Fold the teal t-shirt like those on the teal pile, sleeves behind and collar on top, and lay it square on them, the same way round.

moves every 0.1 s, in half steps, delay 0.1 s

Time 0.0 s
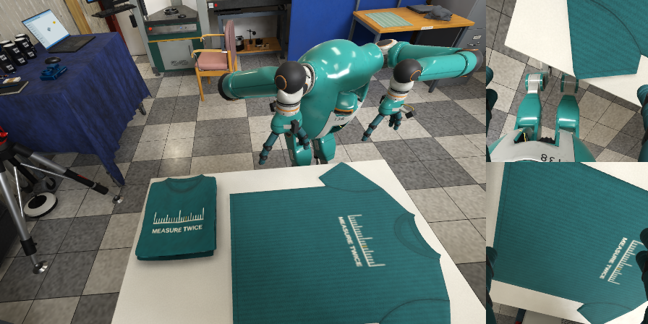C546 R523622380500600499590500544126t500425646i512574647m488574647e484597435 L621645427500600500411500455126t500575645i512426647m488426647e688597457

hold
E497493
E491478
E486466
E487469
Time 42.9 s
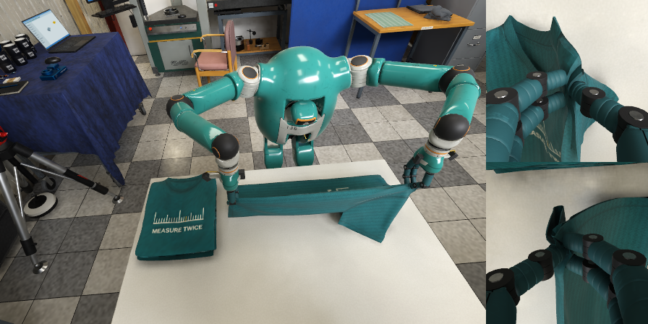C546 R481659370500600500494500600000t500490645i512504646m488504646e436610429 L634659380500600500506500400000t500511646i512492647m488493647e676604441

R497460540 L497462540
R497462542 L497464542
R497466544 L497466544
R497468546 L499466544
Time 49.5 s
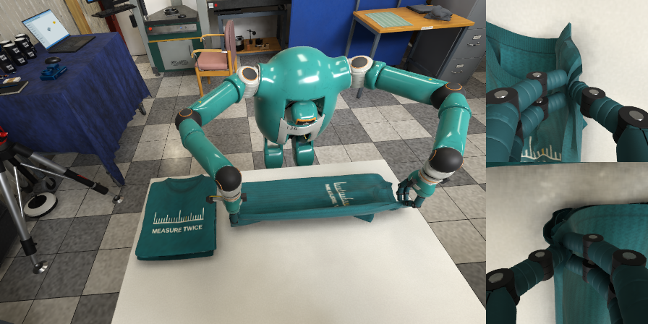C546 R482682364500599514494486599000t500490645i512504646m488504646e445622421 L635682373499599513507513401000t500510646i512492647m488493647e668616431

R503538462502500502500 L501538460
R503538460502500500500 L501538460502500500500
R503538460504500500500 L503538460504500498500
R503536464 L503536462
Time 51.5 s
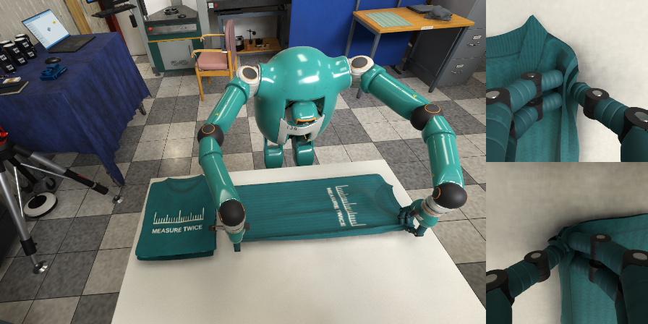C546 R483697349499599517494483598013t500483644i512514645m488514646e463631411 L635697358499599517507517402015t500516645i512484646m488484646e650627420

Rt500487500i500514500m500516500 Lt500514500i500487500m500487500
Rt500497500i500504500m500507500 Lt500504500
Lt500499500
Rm500499500
R500498498498500500500m500499500 L500498500498500500500
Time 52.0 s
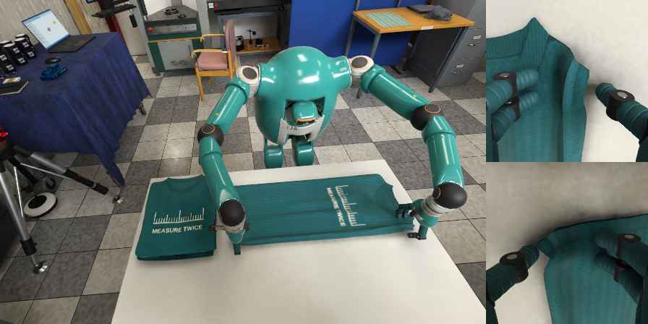C546 R483697349499599517494483598051t500466645i512533647m488534647e463630411 L635697358499599517507517402051t500535645i512467646m488466647e650627420

R500498498496500500500 L500498498496500500500
R500498498496500500500 L500498496496500502500
R500498496496500500500 L500498496496500502500
R500496496494500500500 L500496496494500500500
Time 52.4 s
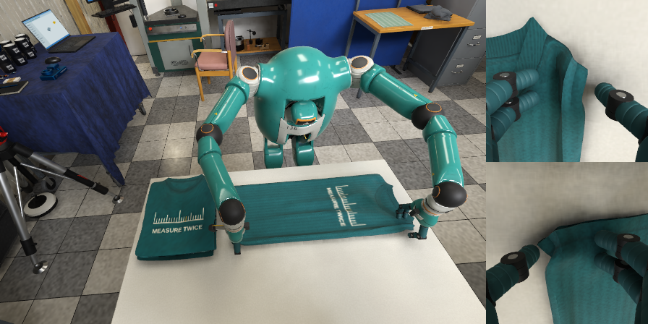C546 R483697349499599514494486599050t500466645i512533647m488533647e462630411 L635696357499599514506515401051t500535645i512467646m488466647e652626420

R500494496 L500494496
R500494496496500500500 L500494496496500500500
R500492494494500500500 L500492496496500500500
R500490496 L502490496494500500500
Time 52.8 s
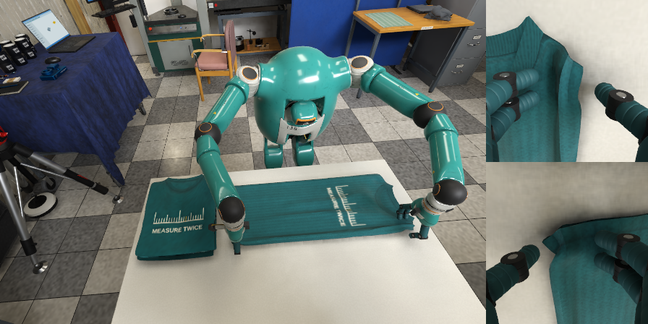C546 R483695347499599511494489599050t500466645i512533647m488533647e460629412 L635695356499599511507511401051t500535645i512467646m488466647e653625421

R500486496496500500500 L500486496494500500500
R500482498494500500500 L500482496496500500500
R500476500 L500476498496500500500
R500468502496500500500 L500468502496500500500
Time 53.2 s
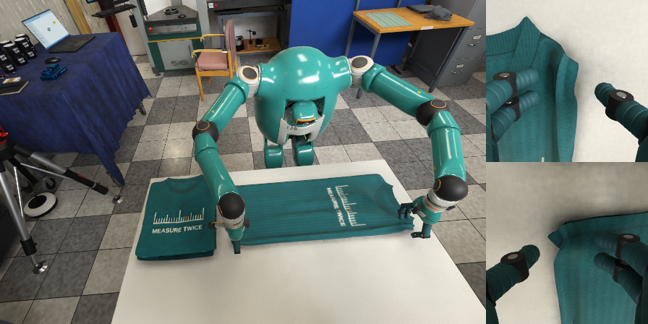C546 R483692347499600507494493600050t500466645i512533647m488533647e458627413 L636692355500600507507507400051t500535645i512467646m488466647e655623422

R500458506496500500500 L499458508496500500500
R499448514496500500500 L499448514496500500500
R502438528496500500500 L494438526494500500500e534456523
R509430545494500500500 L487430541
